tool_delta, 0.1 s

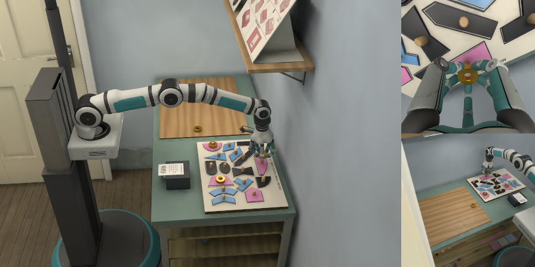R 282 1272 1528, 8 100 -1, 98 -8 17, 37, tips 0 -25 146, 24 -8 146, 15 21 146, -16 22 146, -26 -8 146. Base. Camera 1353, 0 60 80, 100 1 0

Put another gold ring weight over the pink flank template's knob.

R500499503500500500485t500514493i484505492m489483490r511487492l516507492 B500500500
